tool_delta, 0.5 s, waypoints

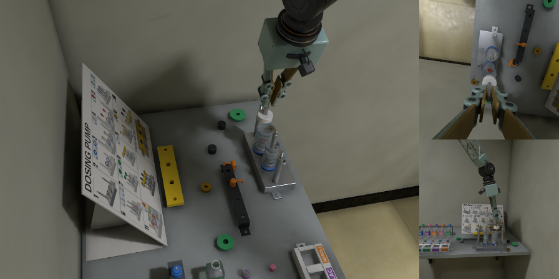R 178 658 773, -6 97 24, -98 -1 -22, 11. Base. Camera 885, 3 73 68, 100 -4 0

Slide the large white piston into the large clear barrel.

R512496511501502500497 B500500500
